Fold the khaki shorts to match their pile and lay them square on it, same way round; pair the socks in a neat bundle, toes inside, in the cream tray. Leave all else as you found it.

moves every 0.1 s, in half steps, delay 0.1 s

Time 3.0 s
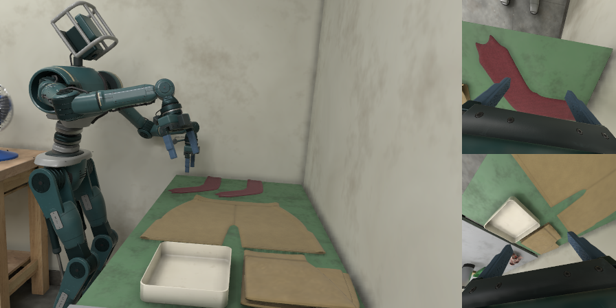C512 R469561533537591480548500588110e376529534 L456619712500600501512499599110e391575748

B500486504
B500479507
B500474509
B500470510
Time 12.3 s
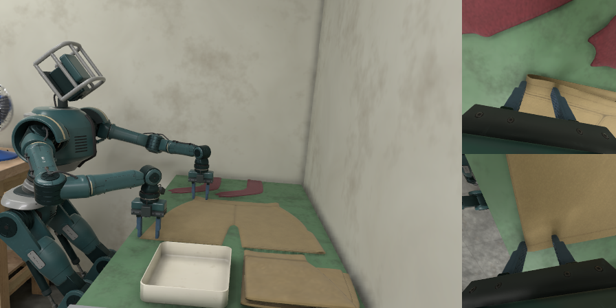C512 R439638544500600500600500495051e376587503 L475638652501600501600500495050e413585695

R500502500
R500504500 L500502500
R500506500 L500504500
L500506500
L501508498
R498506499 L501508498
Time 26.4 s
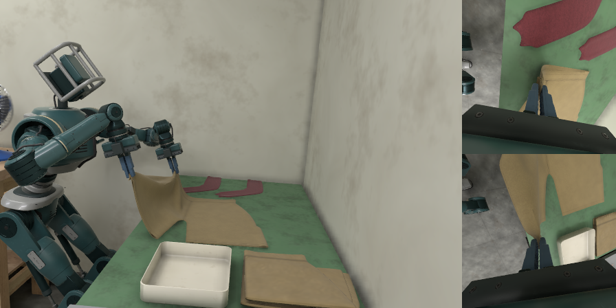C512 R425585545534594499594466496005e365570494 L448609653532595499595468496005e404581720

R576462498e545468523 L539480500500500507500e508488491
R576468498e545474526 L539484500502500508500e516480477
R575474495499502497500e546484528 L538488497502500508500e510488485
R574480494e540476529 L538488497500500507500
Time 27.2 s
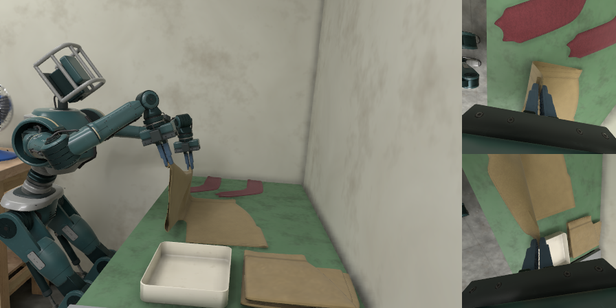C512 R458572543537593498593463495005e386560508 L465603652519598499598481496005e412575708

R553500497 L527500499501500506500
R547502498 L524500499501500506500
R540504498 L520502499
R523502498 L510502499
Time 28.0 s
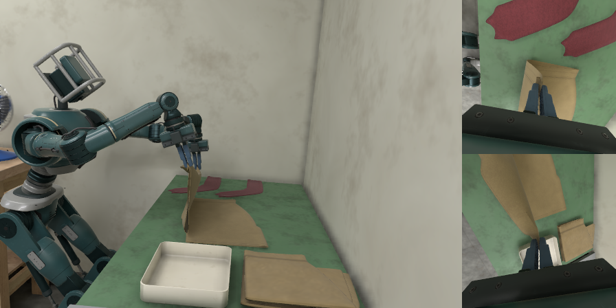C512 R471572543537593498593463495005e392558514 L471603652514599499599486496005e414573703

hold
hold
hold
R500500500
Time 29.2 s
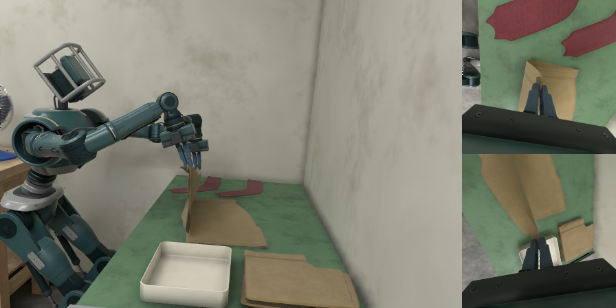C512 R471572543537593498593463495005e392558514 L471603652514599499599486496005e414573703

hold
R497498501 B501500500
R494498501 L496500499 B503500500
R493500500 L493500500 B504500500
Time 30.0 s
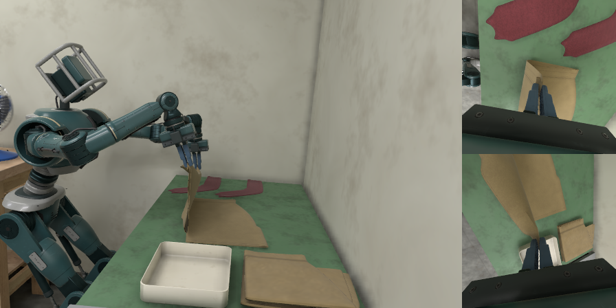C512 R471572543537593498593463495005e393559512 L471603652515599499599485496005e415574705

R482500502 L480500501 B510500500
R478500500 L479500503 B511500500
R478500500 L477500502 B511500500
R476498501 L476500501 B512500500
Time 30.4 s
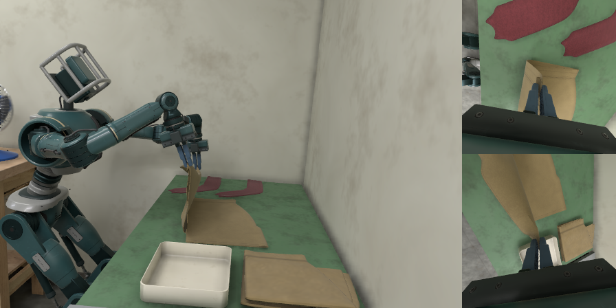C512 R471573543537593498593463495005e395560509 L471603652515599499599485496005e419575707

R473498501 L473500501 B513500500
R473500501 L473500501 B514500500
R471500500 L470500502 B514500500
R470498502 L470500502 B515500500
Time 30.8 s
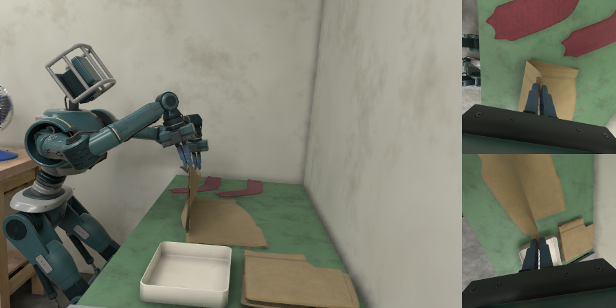C512 R471572543537593498593463495005e397560506 L471603652515599499599485496005e423576709

R470500502 L470500502 B515500500
R468500500 L467500502 B516500499
R467500499 L467500502 B516500499
R466498501 L466500501 B517500500
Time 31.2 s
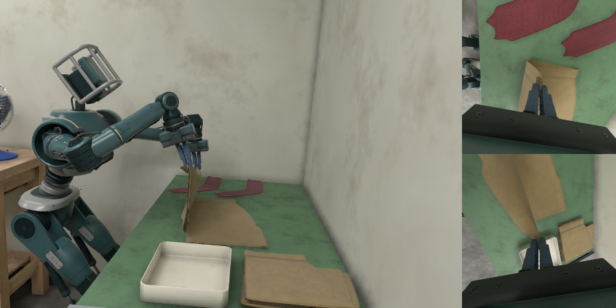C512 R471573543537593498593462495005e400561503 L471603652515599499599485496005e428577712

R467500502 L466500501 B517500500
R467498502 L466500504 B517500500
R466500501 L467500502 B517500500
R466500501 L466500501 B517500500
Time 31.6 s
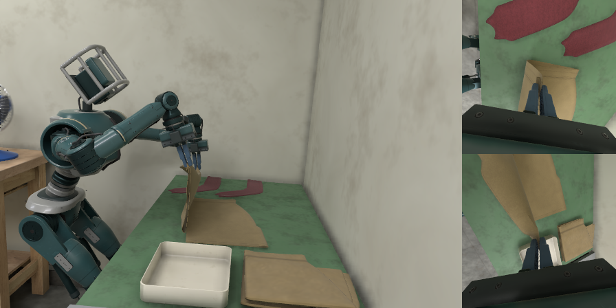C512 R471572543538593498593462495005e404561499 L471603652515599499599485496005e435579715

R467500499 L466500501 B517500500
R467498502 L467500502 B516500500
R467498502 L468500500 B516500500
R468498500 L468500500 B515500500
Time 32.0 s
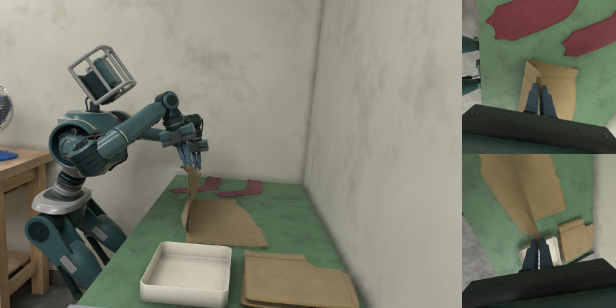C512 R471572543538593498593462495005e406562497 L471603652515599499599485496005e440580717

R471500500 L470500502 B515500500
R470500502 L469500503 B515500500
R473500501 L472500503 B514500500
R474498499 L473500501 B513500500
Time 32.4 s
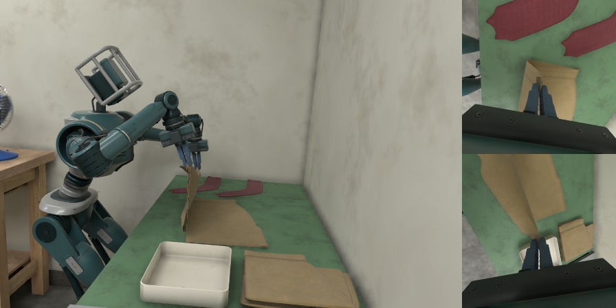C512 R471572543538593498593462495005e409562495 L471603652515599499599485496005e445580718

R473498501 L474500499 B513500500
R476498501 L477500502 B512500500
R480500501 L480500501 B511500499
R480500501 L480498501 B509500499
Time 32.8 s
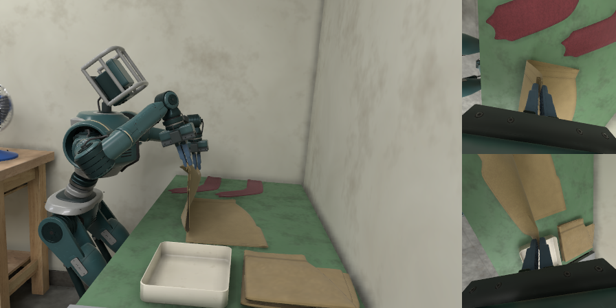C512 R471572543537593498593463495005e412562493 L471603652515599499599485496005e451581719

R483500501 L483500501 B508500500
R486498500 L484500502 B508500501
R487498501 L487500501 B507500500
R490500501 L490500501 B506500500
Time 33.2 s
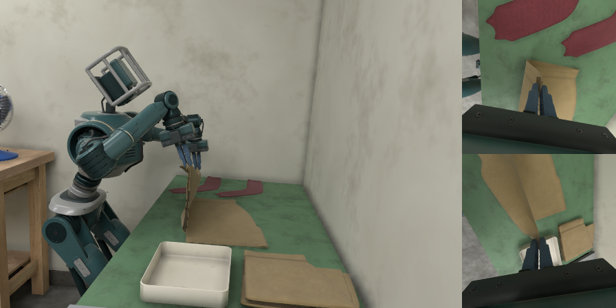C512 R471572543537593498593463495005e414562492 L471603652515599499599485496005e454581719

R491500499 L490500501502500501500 B504500500
R494498498 B503500500
R496498499 L497500501
hold
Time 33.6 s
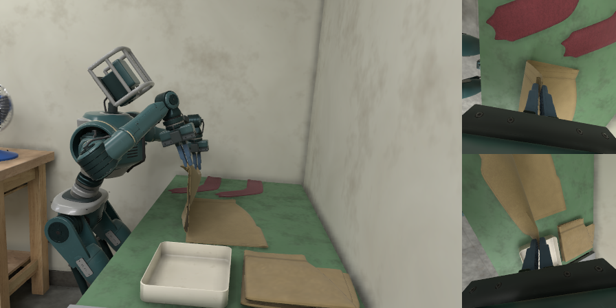C512 R471572542537593498593463495005e414562491 L472603652514599500599486496005e456581719

hold
R500500500
hold
hold
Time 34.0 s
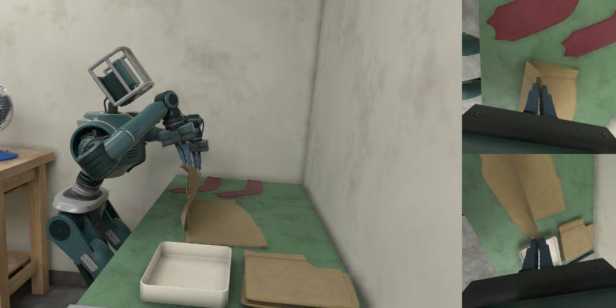C512 R471572542537593498593463495005e414562491 L471603652514599500599486496005e456581719

hold
hold
hold
R514502500499500502500 L504500501501500503500
R528504502501498503500 L512502501499500504500e499490504
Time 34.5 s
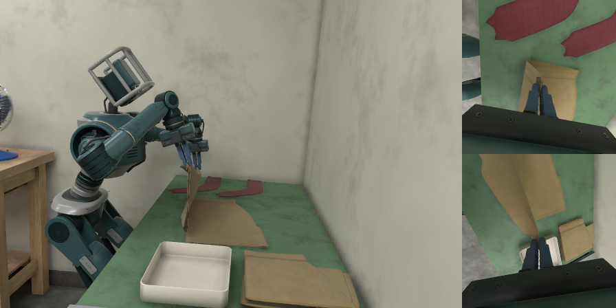C512 R472573542537593498593463495005e415562492 L472603652514599500599486496005e456581719

R536506500501498506500 L517504499500500507500e500482507
R537508498 L520502499500500507500e501482506
R539510500499500504500e519490511 L522504500500500507500e502488501
R543510500498500506500e523488513 L522506500500500507500e502488501
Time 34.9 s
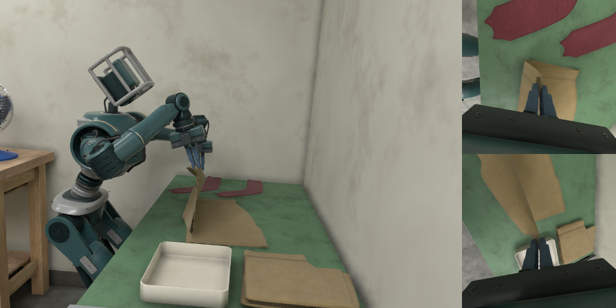C512 R480574542533594499594467496005e420561494 L476604652508600500600492496005e456578720

R546512500500500507500 L523506498500500507500e504482498
R549518499500500507500 L526508498500500507500e505476496
R552522498500500507500 L527510499502500508500e505478496
R550524500500500507500 L526512501501500510500e504478498
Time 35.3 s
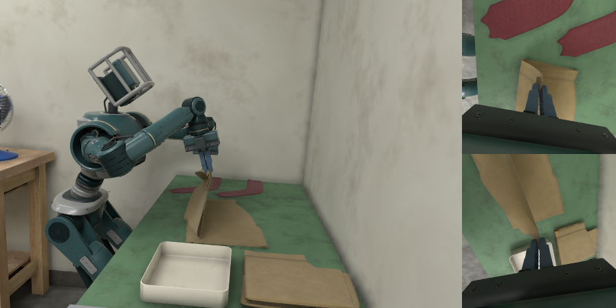C512 R491578542527596499596473496005e427561498 L482606651502600500600498496005e457573719

R550528500500500507500 L527514499501500510500e505474496
R552532498500500507500 L527516499501500510500e506478494
R554536498500502507500 L527516499501500510500e507484490
R552538498499502509500 L527518499501500510500e508492488
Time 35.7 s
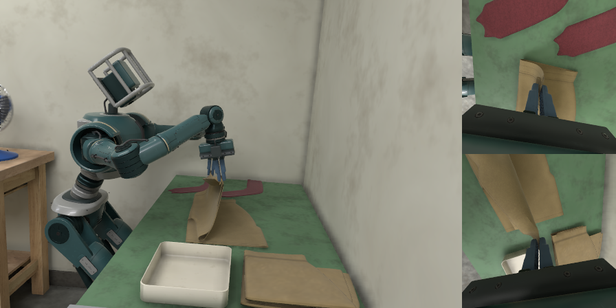C512 R502585542520598499598480496005e435563503 L488610651494600501600506496005e458569717

R549540499499500509500 L526522498501500510500e509506482
R548548501501500510500 L526524498499500512500e509514482
R546548500502500508500 L524524499499500512500
R543552500500500507500 L523526501501500510500
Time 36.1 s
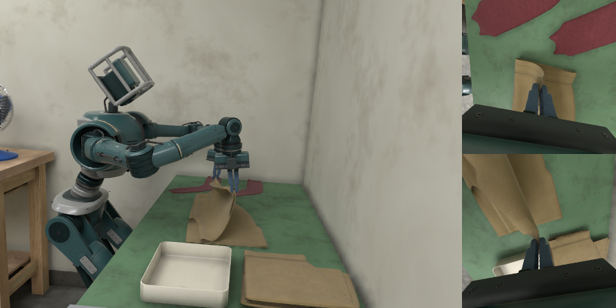C512 R513595542513599500599487496005e442565510 L493615651486599500599514496005e461570713

R540550501499500509500 L522526500501500510500
R536552500499500509500 L520526499501500510500
R534554499499500509500 L520528499501500510500
R532554500500500507500 L519528501501502510500
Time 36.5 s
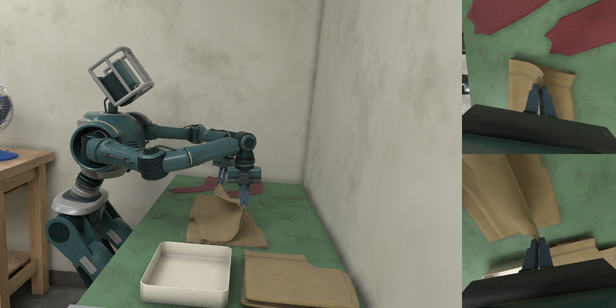C512 R521606542505600500600495496005e449568517 L498621651478598501598522496005e463573708

R529554500500500507500 L517528499501500510500
R524552499500500507500 L516526498501500510500
R522552500499500504500 L513526499500500507500
R517550499 L510526499500500507500
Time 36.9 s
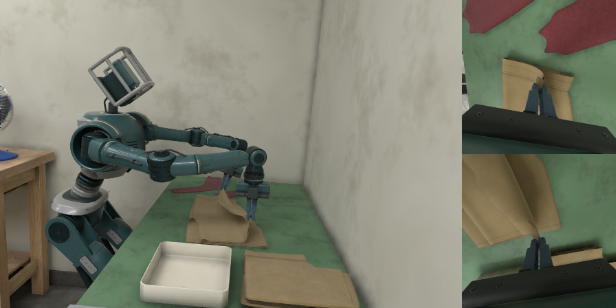C512 R526616542500600500600500496005e453570523 L501626650472596501596528496005e464575704

R514546500 L507524500500500507500
R512544501 L507522500502500508500
R509542501 L507522500500500507500
R507540500 L504520501500500507500
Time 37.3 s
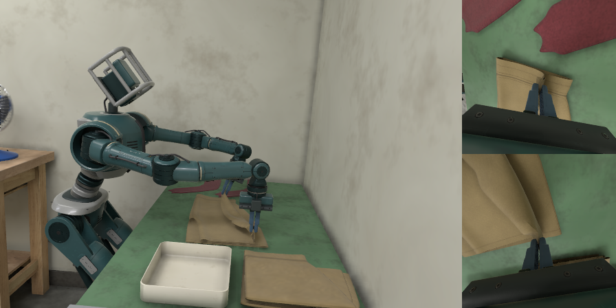C512 R529627542500600500600500496005e455574528 L503631650466594502594534496005e465578700

R506534499 L504518501501500506500
R504530501 L503516499
R502518501 L501510498501500503500
hold
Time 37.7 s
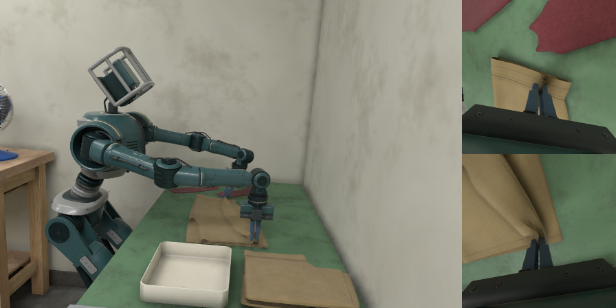C512 R530634543500600500600500496005e456578531 L503635650463593502593537496005e466580697

R500500500 L500500500
hold
R497496501 L499496502
R487464501 L493480500499500497500
R477432499 L484464502498500492500
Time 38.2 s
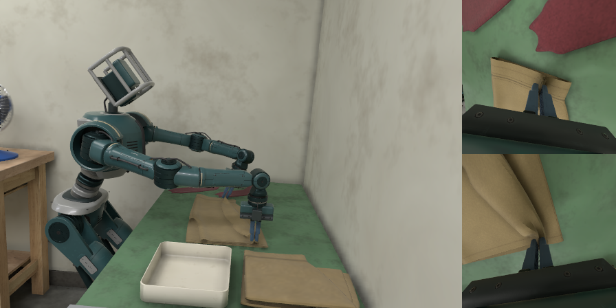C512 R530633543500600500600500496005e455577528 L503634650463593502593537496005e465579698

R468418500501500498500 L479456503498500492500e494474534
R466420501501500498500 L480458501500500493500
R462422499499500497500 L478460500500500493500
R461426500501500496500 L477462502500500493500
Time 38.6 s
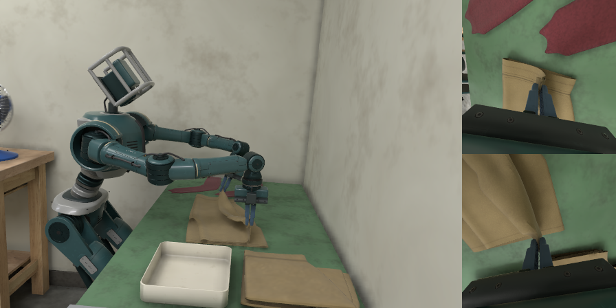C512 R523616543503600500600497496005e450571519 L499625651469595501595531496005e464575705

R458428501501500496500 L477462502498500492500
R457432500501500496500 L476466501499500490500
R452434499500500493500 L474468502499500490500
R445434499499500490500 L470466502501500488500
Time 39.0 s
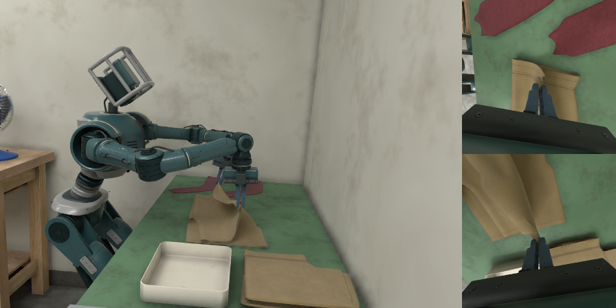C512 R514600543507600499600493496005e443566510 L494618651477597501597523496005e462572711

R436432498501500488500 L466466501499500487500
R432434500502500487500 L464468503500500486500
R434440502500500486500 L467472502500500486500
R441448499500500486500e455482467 L470474502501500488500
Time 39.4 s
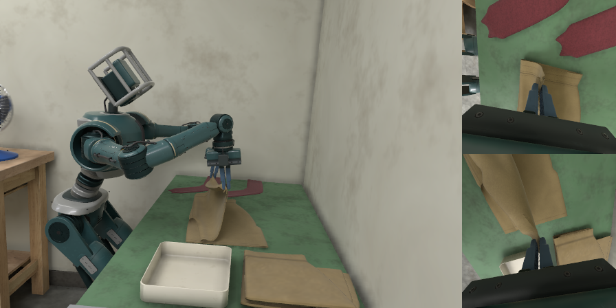C512 R500586542518598499598482496005e433563501 L486610651487599500599513496005e459569717

R455460499501500488500e458480472 L477482502500500493500
R469476499e476482486 L486488500499502494500
R490500501 L497500501
R506522499499500504500 L504512501501500503500
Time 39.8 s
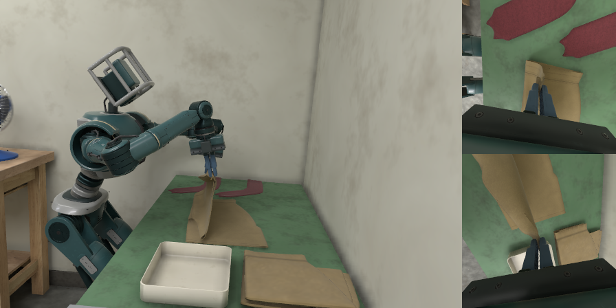C512 R491579542525597499597475496005e427560498 L482607651493600500600507495005e457568719

R517542499501500510500 L510524499502500508500
R523560501501500513500 L516534498501500510500
R526572501500500514500 L517540499501500510500
R529578500500500514500 L517542499501500510500e507514486
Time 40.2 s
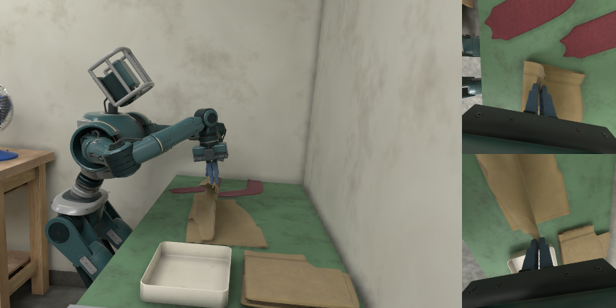C512 R494588542518598499598482496005e429562499 L484611651488599500599512495005e458570717

R530576498500500514500 L520540499501500510500e507510486
R529570500501500513500 L520536499501500510500
R526564501499500512500 L517532499501500510500
R524558499501500510500 L517528499501500510500
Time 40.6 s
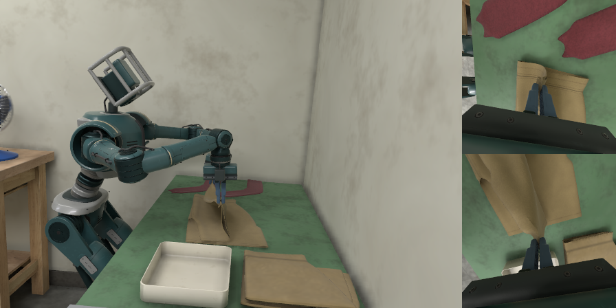C512 R501606542506600500600494496005e436568504 L489621651479598501598521495005e460574713

R524556499501500510500 L517528499501500510500
R524556499499500509500 L518526498499500509500
R526554501500500507500 L520526499499500509500
R524550499500502507500 L519524501501500510500
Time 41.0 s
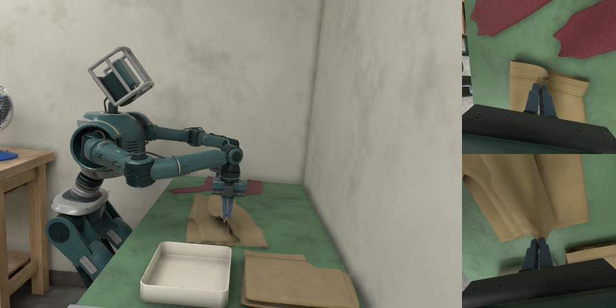C512 R507618542498600500600502496005e441573509 L493627651472596501596528495005e462577708

R524542499500502507500 L517522499502500508500
R523538501500500507500 L517518499501500506500
R522534500500500507500 L516516498499500504500
R520528499500500507500 L514514500499500504500
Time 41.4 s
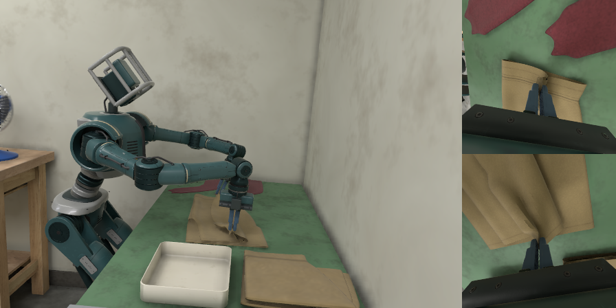C512 R511627542493600500600507496005e445575514 L496631651466594502594534496005e463579705

R523524498500500507500 L513514499499500504500
R523522498498500506500 L513512499
R520518499499500504500 L513510499501500503500
R517514499499500504500 L511508498
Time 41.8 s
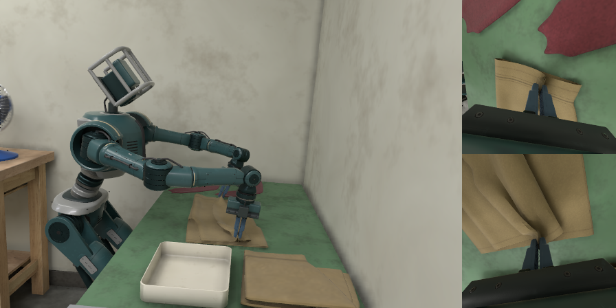C512 R516632542488599500599512495005e451577521 L499634651464593501593536496005e464580701

R511508498 L507506500
hold
hold
R500500500
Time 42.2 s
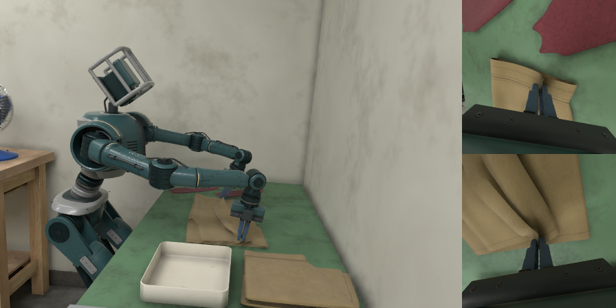C512 R519634542486599500599514496005e453577525 L501635651463593501593537496005e465580699

R500496500 L498498499
R494468501501500496500 L493482500501500498500
R486436500501500488500 L486462500501500496500
R478420500502500487500 L481454499500500493500
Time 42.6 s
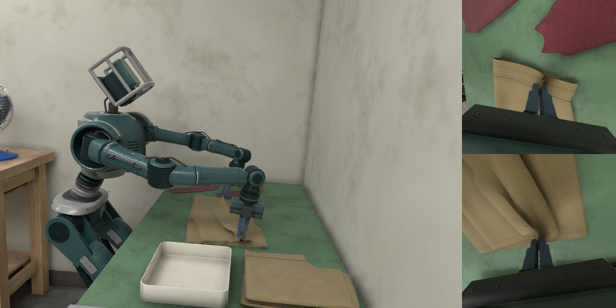C512 R517627542490600500599510496005e451574520 L500632651465594502594535496005e465579701

R477418502501500488500 L480454501498500492500
R476424501501500488500 L482458502498500492500e494474527
R473428501501500488500 L480460501500500493500
R469432499501500488500 L478462500501500491500
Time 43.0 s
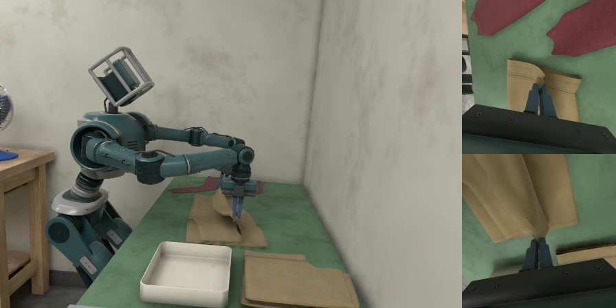C512 R513612542499600500600501496005e446570513 L496623651471596501596529496005e463575706

R469436499501500488500 L477466502501500491500
R468440500501500488500 L477470502500500493500
R466446501499500490500 L476472501498500492500e491480521
R460450502498500489500 L473474501498500492500e489468527
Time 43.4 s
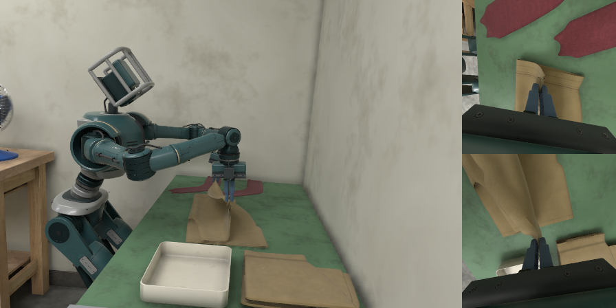C512 R504597542509600500599491496005e437565505 L490615651478598501597522496005e461570712

R454452500499500487500 L469476503499500490500e488470525
R445454499500500486500 L464476503499500490500
R438452502500500486500 L463476502499500490500
R431454502500500486500 L460480502499500490500
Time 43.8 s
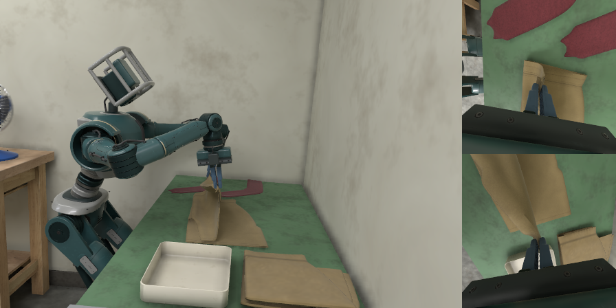C512 R492587543521598499598479496005e428562498 L483610651486599500599514495005e458566718

R430454501502500487500 L458480501501500488500
R430458501501500488500 L458480501501500488500
R430462501499500487500 L460482502499500490500
R434466502501500488500 L463484502500500493500
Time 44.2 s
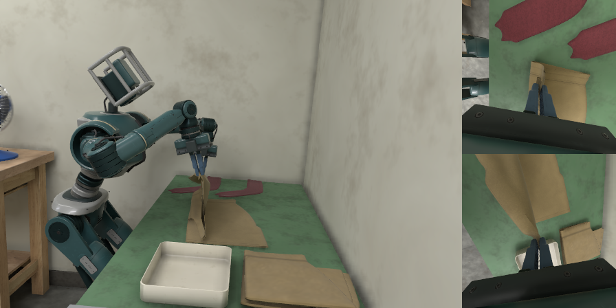C512 R477578543531595498595469496005e417560492 L474606651495600500600505496005e455564722

R441470502501500491500 L467486502500500493500
R453478502500500493500 L474490502
R463484502499500494500 L480494501501500496500
R474492499 L487496501
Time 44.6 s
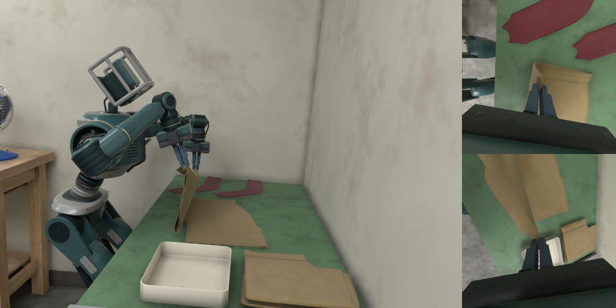C512 R466573543537593498593463496005e410560490 L468604652499600500600501496005e454562724

R484498499 L494500501
R492504502 L497502501
R494508501
R496510499 L500502500
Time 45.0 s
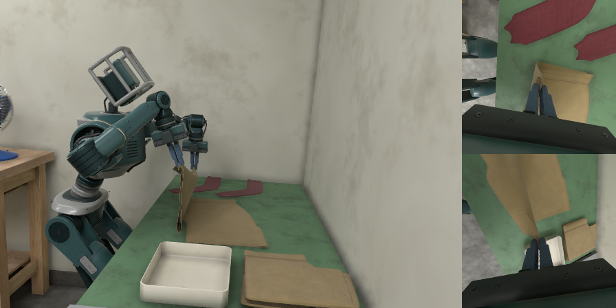C512 R464573543537593498593463496005e408560489 L467604652499600500600501496005e454562724

R497510501 L500504500
R502512501 L500506500
R506514499501500503500 L502506501
R510516499502500504500 L506508502501500503500
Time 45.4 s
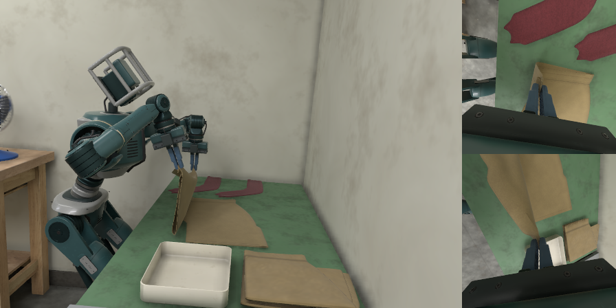C512 R464576543537593498593463496005e407561489 L467605652499600500600501496005e454563724

R514518500501500506500 L510510499499500504500
R520522499500500507500 L511510498499500504500
R523524498499500509500e516498506 L513512499501500506500
R527526499501500510500 L514514500500500507500
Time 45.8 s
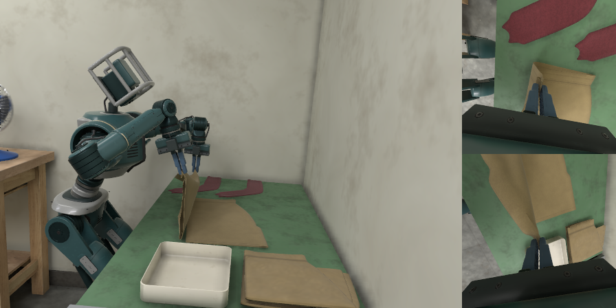C512 R468581543531595499595469496005e410561490 L469607652495600500600505496005e454564723

R532528500501500510500 L517514499499500509500e504504493
R537532498501500513500 L520514499501500510500e507500490
R540534498500500514500 L523516498501500510500
R543536500500500514500 L524518499501500510500
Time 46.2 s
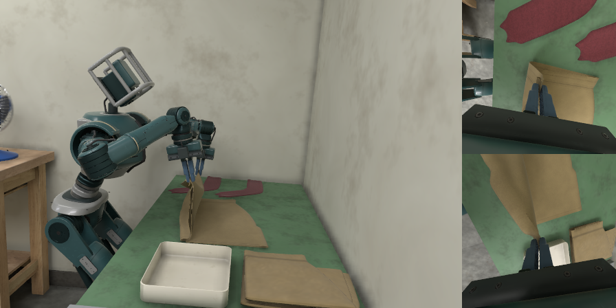C512 R474587543523597500597477496005e414562491 L473610652488599501599512496005e455565722

R543534500500500514500 L522518500501500510500
R530524498501500510500 L514512500
L504504501501500503500
hold
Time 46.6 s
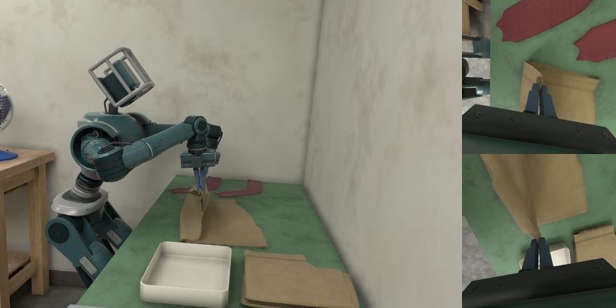C512 R482593543514599500599486496005e422564495 L477613651483598501598518496005e457567720

hold
hold
hold
hold
hold
